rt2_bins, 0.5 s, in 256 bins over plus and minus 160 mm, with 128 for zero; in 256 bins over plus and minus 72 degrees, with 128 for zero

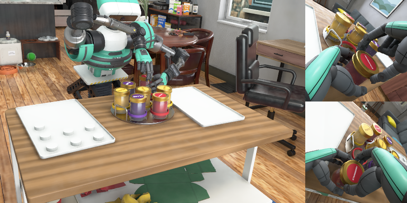R 421 -1 98, 1 -1 -100, 95 -30 2, 64, tips 20 8 124, 23 87 126, 5 87 125, -10 43 56, -22 42 51. L 421 0 55, -34 -90 -26, -93 36 -1, 76, tips 13 -2 124, 21 -93 126, 4 -93 126, -13 -93 122, -26 -89 109. Base. Camera 1612 -965 580, -71 60 -37, 63 77 6

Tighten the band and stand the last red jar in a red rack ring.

0 128 128 129 128 128 128 123 126 127 128 128 128 128 128 128 128 128 128 128 128 128 128 128 129 128 128 128 128 49 129 127 128 128 129 127 128 129 127 129 128 128 127 124 126 128 128 128
